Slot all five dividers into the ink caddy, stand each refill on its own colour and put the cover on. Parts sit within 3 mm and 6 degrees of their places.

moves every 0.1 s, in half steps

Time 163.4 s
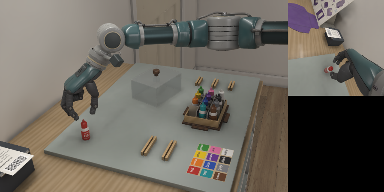C528 R450622456501600500407501464033t515523625i524571626m506571625r490540566l479540560e552577481

hold
hold
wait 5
R503498497
hold
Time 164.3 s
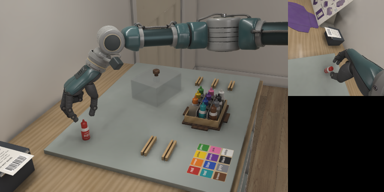C528 R449623456500600500407500464033t515523625i524571626m506571625r490540566l479540560e552578480

hold
hold
R502518499t500506500i500494500m500495500
R503534501t500511500m500489500
R502534499t500506500i500493500m500489500
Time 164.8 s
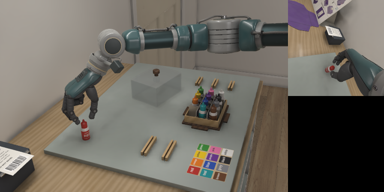C528 R450626456500600500407500464024t515528625i524566626m506566625r490540566l479540560e552580480

R501522497t500505500i500493500m500495500
R501510497t500502499i500497499
Rt501507498i499496499m500498499r500500498l500500498
Rt500501500m500499500r499500500l500499500
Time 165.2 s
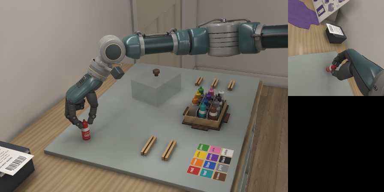C528 R450629457500600500407500464013t515533624i524561625m506561625r490540566l479540559e552581480

Rt500504499i499496499m500498499r500500499l500500499
Rr500501498l500500498
R506496498m500498499r500500497e501494502
R525486500r500500497l500500497e516490524
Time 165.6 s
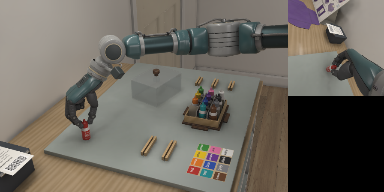C528 R450629456500600500407500464012t515533624i523560625m506560625r490540564l479539557e553581480

R551474507t501505499r500500497
R578472515l500501498
R594472518i500496499r500501498l501501498
R602478517t501506498m500498499r500501498
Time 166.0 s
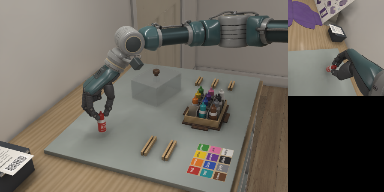C528 R464624459499600500407500464012t515533624i523560625m506560625r490541561l479540555e565580494

R604480517497500499500r500501498l500501498
R606482516r500501498e588490558
R604482517i499496499
R604482517
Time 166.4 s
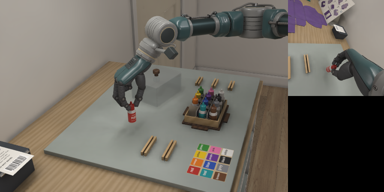C528 R486620463499600499407499464011t515534624i524560625m506560625r490542558l478541553e584578506

R604482517
R605482519497500499500
R605484519
R605486519
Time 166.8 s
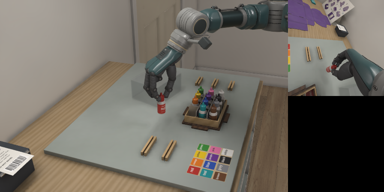C528 R508617468499600498407499464011t515534624i524560625m506560625r490542558l478541553e605576513

R602488517
R591494515
R575500511
R544502505
